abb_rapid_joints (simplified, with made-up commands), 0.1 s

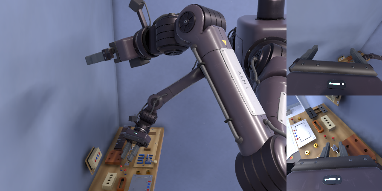R joints 36 53 -67 67 -31 26 -147, 541 -257 892, 37 68 -64, 87 -49 0, 29. L joints 23 67 22 139 -67 -4 -69, 473 194 1428, 80 -53 -29, -54 -84 5, 110. Torso joints 898. Base. Camera 260 1003 1592, 15 -94 -31, -99 -15 -3
T_ROB_R: MoveAbsJ [36.0,53.2,-66.7,66.8,-30.5,26.3,-147.1], v10, fine, tool0;
T_ROB_R: g_MoveTo 29.5;
T_ROB_L: MoveAbsJ [23.5,66.8,21.5,139.2,-67.0,-3.6,-69.2], v10, fine, tool0;
T_ROB_L: g_MoveTo 110.0;
Set_torso [898.2];
Set_base [0.0,0.0,0.0];

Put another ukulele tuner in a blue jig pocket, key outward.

T_ROB_R: MoveAbsJ [36.1,52.8,-66.9,66.3,-30.5,26.2,-147.2], v20, fine, tool0;
T_ROB_L: MoveAbsJ [23.5,66.8,21.4,139.2,-67.0,-3.6,-69.2], v10, fine, tool0;
Set_base [-0.1,-0.1,0.0];
